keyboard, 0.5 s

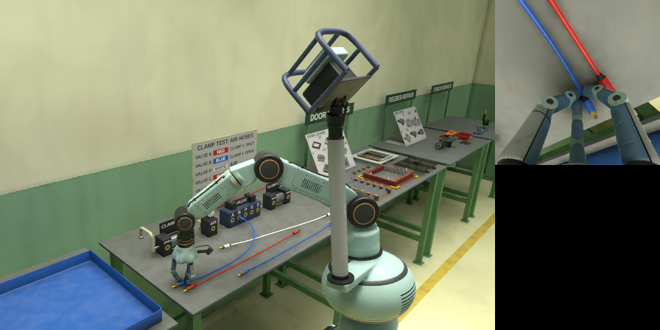R -205 916 1332, 0 100 0, -35 0 -94, 9, tips 0 -4 148, 14 10 147, -13 7 147. Base. Camera 932, 1 32 95, 100 -3 0

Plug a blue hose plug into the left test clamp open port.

> r9 z14 thumb 0 21 -16 index -30 -18 -22 middle 29 -17 -21
